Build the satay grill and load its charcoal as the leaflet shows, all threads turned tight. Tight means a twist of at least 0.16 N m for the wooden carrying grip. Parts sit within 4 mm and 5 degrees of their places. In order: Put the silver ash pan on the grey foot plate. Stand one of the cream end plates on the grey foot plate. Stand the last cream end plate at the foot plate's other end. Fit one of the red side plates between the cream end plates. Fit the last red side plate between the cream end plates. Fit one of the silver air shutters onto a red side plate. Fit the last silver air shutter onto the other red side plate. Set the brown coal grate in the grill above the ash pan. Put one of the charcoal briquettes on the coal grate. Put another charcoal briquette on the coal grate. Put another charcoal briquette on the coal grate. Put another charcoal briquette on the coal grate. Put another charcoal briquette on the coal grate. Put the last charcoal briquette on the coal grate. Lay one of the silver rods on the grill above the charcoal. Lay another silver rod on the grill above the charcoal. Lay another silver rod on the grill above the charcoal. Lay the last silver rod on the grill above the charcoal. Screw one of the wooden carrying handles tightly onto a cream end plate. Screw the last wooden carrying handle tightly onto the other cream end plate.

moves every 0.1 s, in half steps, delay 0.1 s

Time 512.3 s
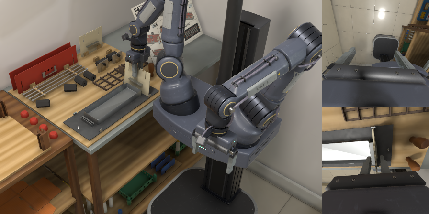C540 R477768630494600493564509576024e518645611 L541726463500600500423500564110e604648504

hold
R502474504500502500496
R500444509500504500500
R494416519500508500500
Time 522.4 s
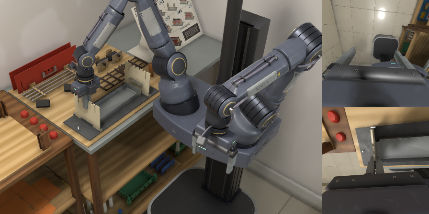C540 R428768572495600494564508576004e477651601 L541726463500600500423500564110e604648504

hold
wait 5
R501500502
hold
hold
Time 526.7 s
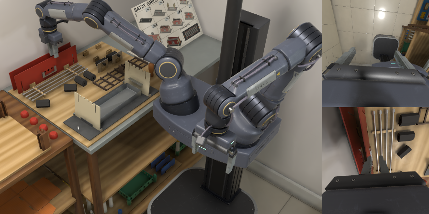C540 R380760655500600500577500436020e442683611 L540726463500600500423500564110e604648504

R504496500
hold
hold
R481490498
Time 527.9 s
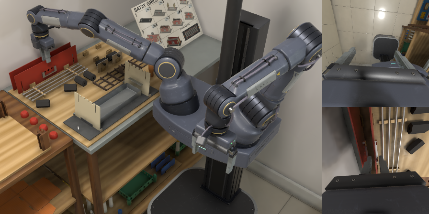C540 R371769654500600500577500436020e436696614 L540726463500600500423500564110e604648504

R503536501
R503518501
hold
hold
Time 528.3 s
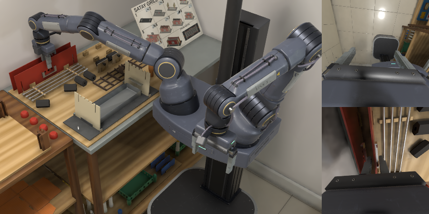C540 R371775654500600500577500436020e435698614 L540726463500600500423500564110e604648504

R503496501500500500480
hold
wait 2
R502498499
hold
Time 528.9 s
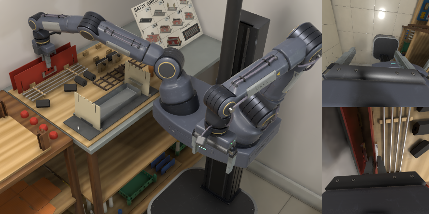C540 R371774654500600500577500436003e435698614 L540726463500600500423500564110e604648504

hold
hold
R504474498
R504446498
R504412498
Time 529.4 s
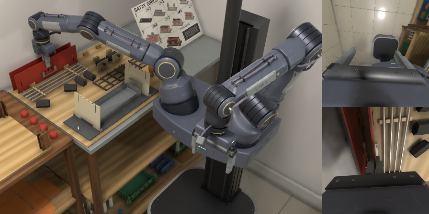C540 R371771654501600500577499436003e436696614 L540726463500600500423500564110e604648504

R508392498500494500500
R520388492500478500500
R534398483501462502500
R546420472499448503500
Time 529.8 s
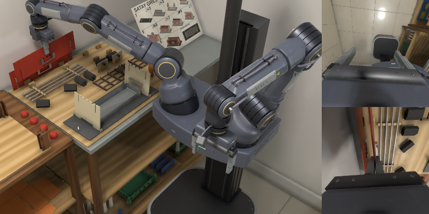C540 R374751652501600500585499448003e441685612 L540726463500600500423500564110e604648504

R552440469498440501500
R557458466500436500500
R556472469500436500500
R557478466500434500500
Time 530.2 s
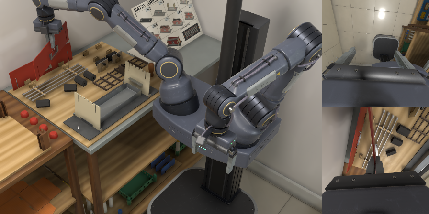C540 R385743645500600500600500492003e452669607 L540726463500600500423500564110e604648504

R554482470500438500500
R555486467500438500500
R556486469499436498500
R553486468499436498500
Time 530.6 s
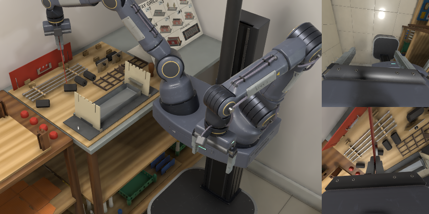C540 R396741639500600501592499538003e464659607 L540726463500600500423500564110e604648504

R555486467498436501500
R555486467498436501500
R555486467500438500500
R555488467499438498500
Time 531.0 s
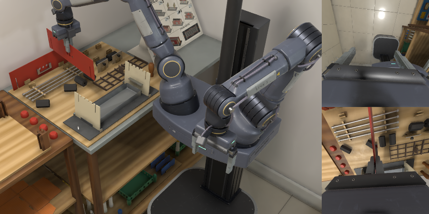C540 R407739632500600501564500577003e477652609 L540726463500600500423500564110e604648504

R555488467499436498500
R556488469500436500500
R556488469500436500500
R556488469500436500500
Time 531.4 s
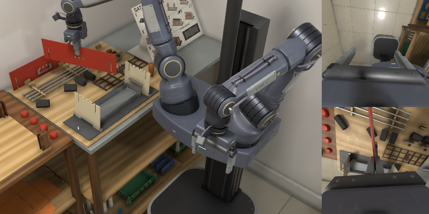C540 R418738625500600501521499598003e489648612 L540726463500600500423500564110e604648504

R555488467499438498500
R555490467499438498500
R553492468500436500500
R553492468498436501500
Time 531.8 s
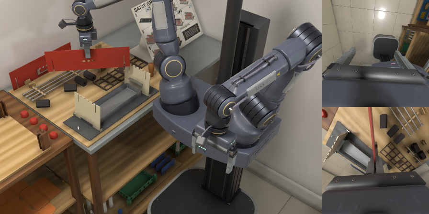C540 R429738618500600501474499597003e501647615 L540726463500600500423500564110e604648504

R555492467498436501500
R554496470500438500500
R551498472500442500500
R540502477499454498500
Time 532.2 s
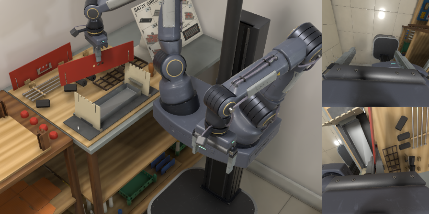C540 R440738612499600500434500575003e511647620 L541726463500600500423500564110e604648504

R528506484500468500500
R516504492500484500500
hold
hold
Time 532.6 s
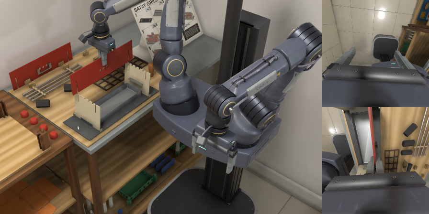C540 R443740610500600500423500564003e514648622 L541726463500600500423500564110e604648504

hold
hold
hold
R500494500
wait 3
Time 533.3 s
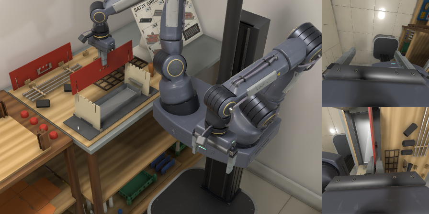C540 R443740609500600500423500564003e513648622 L541726463500600500423500564110e604648504

R503510501
R503524501
R503532501
R503530501
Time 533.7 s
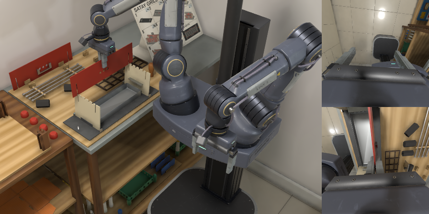C540 R443745610500600500423500564003e511648621 L541726463500600500423500564110e604648504

R503532501
R503530501
R503528501
R503522501
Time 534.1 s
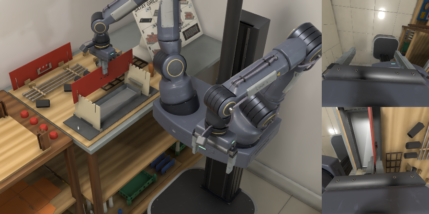C540 R443752610500600500423500564003e506647619 L541726463500600500423500564110e604648504

R503510501
hold
hold
hold
R497504495
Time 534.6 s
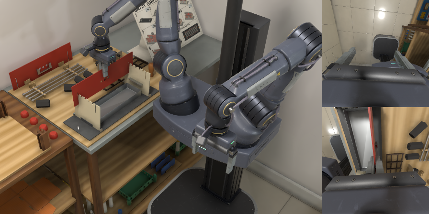C540 R443754610500600500423500564003e504647618 L541726463500600500423500564110e604648504

R493518490
R495534491
R498542496
R503542501
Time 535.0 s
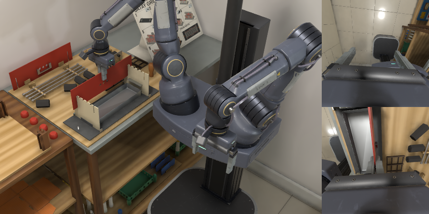C540 R442760608500600500423500564003e497647615 L540726463500600500423500564110e604648504

R503536501
R503520501
hold
hold
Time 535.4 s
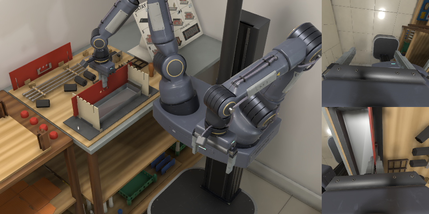C540 R442767608500600500423500564003e491648612 L541726463500600500423500564110e604648504

hold
R503502501500500500517
hold
hold
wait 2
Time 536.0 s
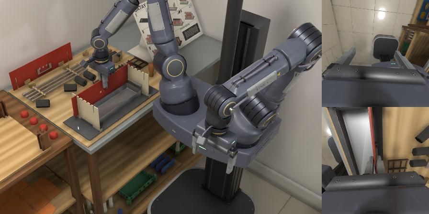C540 R442768608500600500423500564020e491648612 L541726463500600500423500564110e604648504

hold
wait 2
R502474499
R502448499
R501432502
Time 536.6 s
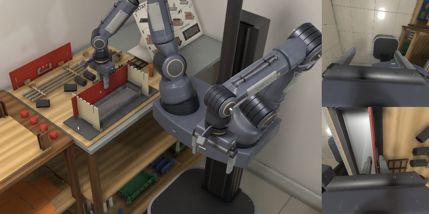C540 R442764608500600500423500564020e496647615 L540726463500600500423500564110e604648504

R498430505500502500500
R485442510500512500500
R468456521500522500540
R445480537500536500540
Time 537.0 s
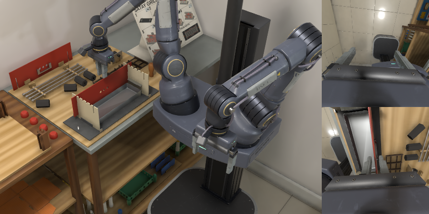C540 R440751609499600500427500568020e503647617 L541726463500600500423500564110e604648504

R426496549498546501540
R416512554498554501540
R413522558499556503540
R413528558501556502540
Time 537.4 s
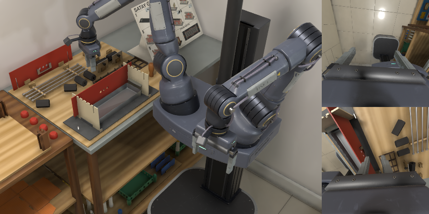C540 R424752619499600499454501589047e486649610 L541726463500600500423500564110e604648504

R416530556501554502539
R415534557500556504500
R415536557500556504500
R416538559502556504500
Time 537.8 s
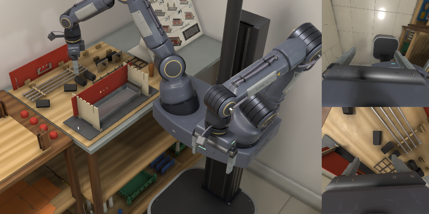C540 R404759632497600500497500600093e465658605 L541726463500600500423500564110e604648504

R416538559501556502500
R415538557501556502500
R415536557500554504500
R418536555502554504500
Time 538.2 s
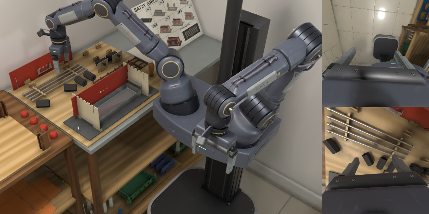C540 R388767643497600501532500595093e447675606 L540726463500600500423500564110e604648504

R423534555502552504500
R439526543502542504500
R459516530501528502500
R479506515501514502500
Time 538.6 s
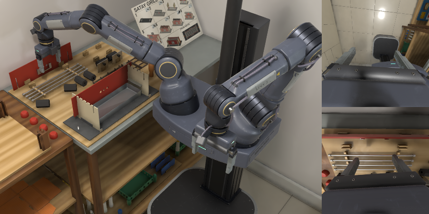C540 R373773653497600503561500579093e437692611 L540726463500600500423500564110e604648504

hold
hold
hold
hold
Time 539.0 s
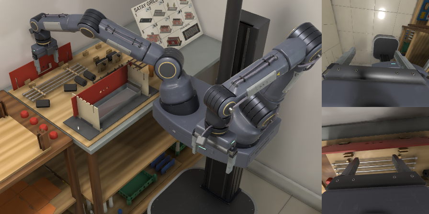C540 R371774654496600504564499577093e437693611 L541726463500600500423500564110e604648504

hold
R491490509
R482486518
R481500521
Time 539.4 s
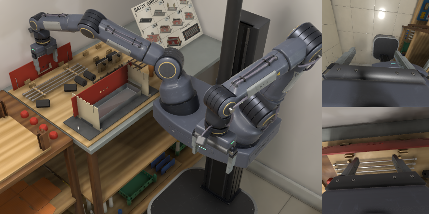C540 R369773656496600504564499577093e436696613 L540726463500600500423500564110e604648504

R484520517499502503500
R489538510
R496546505
R499542503
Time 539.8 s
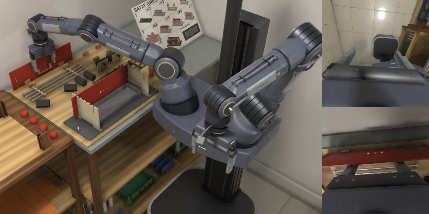C540 R366780658495600503565500576093e434704616 L540726463500600500423500564110e604648504

R501534502
R503518501
hold
hold
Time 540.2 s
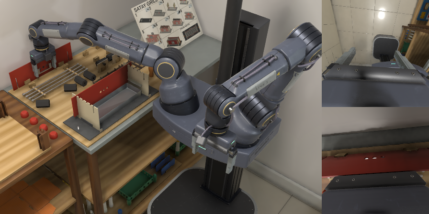C540 R366785658495600503565500576093e433706617 L540726463500600500423500564110e604648504

R502498499500500500460
R502498499500500500460
R503498501500500500460
hold
R503496501500500500460
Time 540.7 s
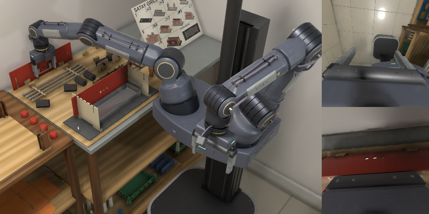C540 R366785658495600503565500576081e433706617 L540726463500600500423500564110e604648504

R503498501500500500490
R503498501500500500490
R503498501500500500490
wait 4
R503474501
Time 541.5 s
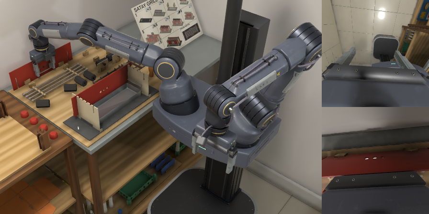C540 R366785658496600503565500576080e433707617 L540726463500600500423500564110e604648504

R504448500
R505416497
R513400491
R528400481
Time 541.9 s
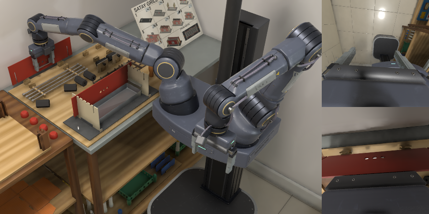C540 R367772658496600503565500576080e436699616 L540726463500600500423500564110e604648504

R545408470
R563420456
R576430447
R589448441e568398449
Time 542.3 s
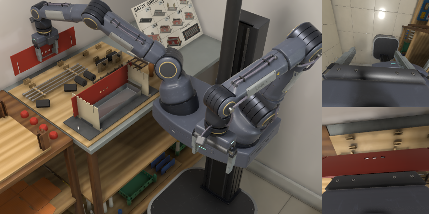C540 R378757649496600503565500576080e445677607 L540726463500600500423500564110e604648504

R593460437
R595470436
R597476435
R599482434
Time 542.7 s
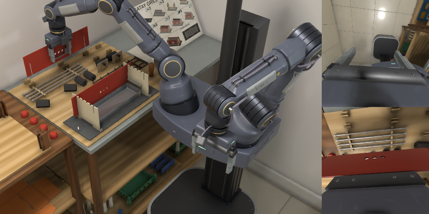C540 R398751636496600503565500576080e463659601 L540726463500600500423500564110e604648504

R599486434
R598490432
R598492432
R598494432
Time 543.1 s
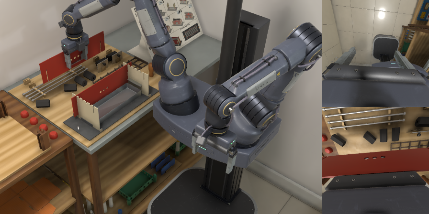C540 R418750622496600504565500576080e485649608 L540726463500600500423500564110e604648504

R596494433
R596494433
R595494436
R597494435
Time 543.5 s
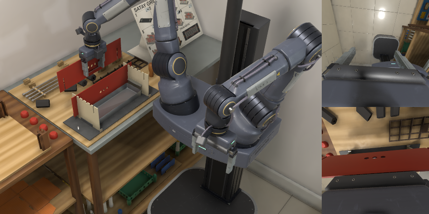C540 R437750608495600503565500576080e504649624 L540726463500600500423500564110e604648504

R597494435
R596494433
R590494438499498498500
R571496450
